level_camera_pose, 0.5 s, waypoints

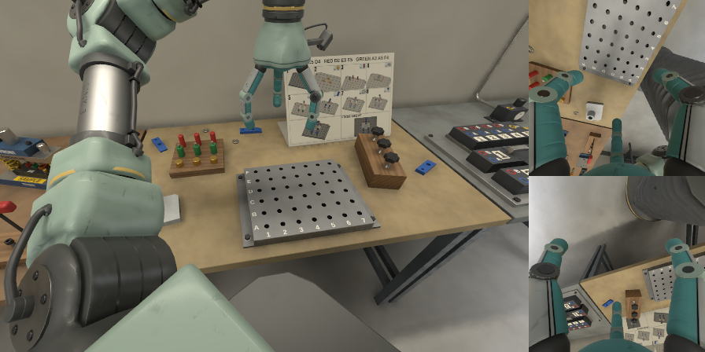R 389 185 98, 0 100 0, -75 0 66, 142, tips 0 -82 147, 71 41 147, -71 41 147. L 27 195 383, 0 100 -1, 86 0 -50, 109, tips 0 65 147, 53 -30 147, -53 -30 147. Base. Head 41 43. Camera 469, 0 68 73, 100 0 0
R597546275500600500425500566142t500500500i500500500m500500500 L507549346500600499586500450109t500500500i500500500m500500500 B500500500 E500500

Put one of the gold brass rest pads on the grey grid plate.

R597546274 L490556360500600500597500474074t500486500i482511500m518511500
